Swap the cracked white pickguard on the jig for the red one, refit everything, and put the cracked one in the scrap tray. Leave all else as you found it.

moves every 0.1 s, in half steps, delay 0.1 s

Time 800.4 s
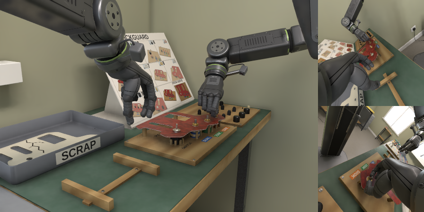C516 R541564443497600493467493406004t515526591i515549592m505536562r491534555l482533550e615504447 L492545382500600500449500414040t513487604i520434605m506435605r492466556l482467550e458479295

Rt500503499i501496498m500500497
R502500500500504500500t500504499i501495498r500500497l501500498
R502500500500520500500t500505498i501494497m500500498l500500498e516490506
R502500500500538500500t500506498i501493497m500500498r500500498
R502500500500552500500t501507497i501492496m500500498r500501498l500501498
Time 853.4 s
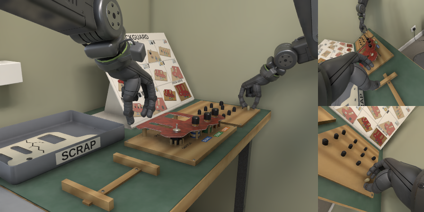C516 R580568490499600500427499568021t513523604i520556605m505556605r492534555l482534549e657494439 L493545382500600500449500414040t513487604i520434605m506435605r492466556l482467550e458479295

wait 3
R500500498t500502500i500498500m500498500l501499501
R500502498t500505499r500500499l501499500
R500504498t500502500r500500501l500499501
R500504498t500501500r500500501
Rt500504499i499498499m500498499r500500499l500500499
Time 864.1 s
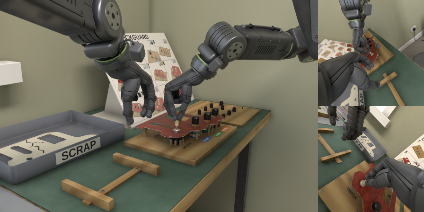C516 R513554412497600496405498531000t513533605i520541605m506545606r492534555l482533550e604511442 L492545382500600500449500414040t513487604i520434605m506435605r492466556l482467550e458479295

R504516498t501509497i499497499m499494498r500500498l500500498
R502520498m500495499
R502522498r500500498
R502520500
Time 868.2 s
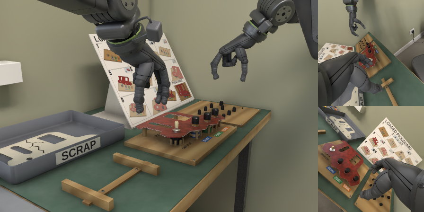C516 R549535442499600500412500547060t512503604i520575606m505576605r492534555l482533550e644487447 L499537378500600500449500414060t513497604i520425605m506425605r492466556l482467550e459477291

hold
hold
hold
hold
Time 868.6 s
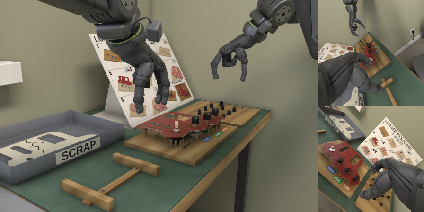C516 R549535442500600500412500547060t512503604i520575606m505576605r492534555l482533550e644487447 L499537378500600500449500414060t513497604i520425605m506425605r492466556l482467550e459477291

hold
hold
hold
hold
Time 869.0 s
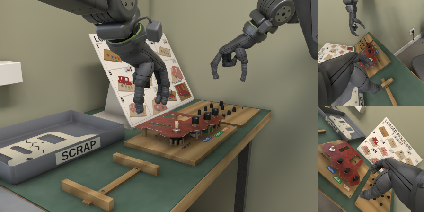C516 R549535442500600500412500547060t512503604i520575606m505576605r492534555l482533550e644487447 L499537378500600500449500414060t513497604i520425605m506425605r492466556l482467550e459477291

done
